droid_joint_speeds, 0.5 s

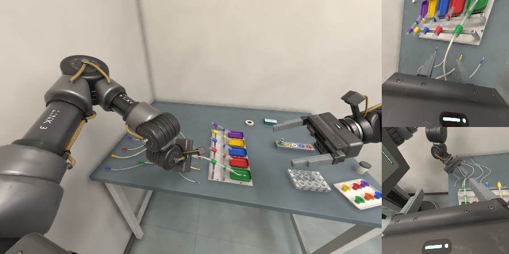R joints 83 44 -58 103 -57 43 -118, 486 -101 286, -24 90 -37, 95 29 10, 110. L joints 109 29 -117 136 -63 -49 -74, 526 162 102, 71 -20 -67, -70 -15 -70, 46. Torso joints 652. Camera 132 31 544, 76 28 -58, 35 -94 0

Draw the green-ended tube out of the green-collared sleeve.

[0.00, 0.00, 0.00, 0.00, 0.00, 0.00, 0.00, 0.00, -0.15, 0.04, 0.06, -0.18, 0.14, -0.02, -0.29, 0.58, 0.000]
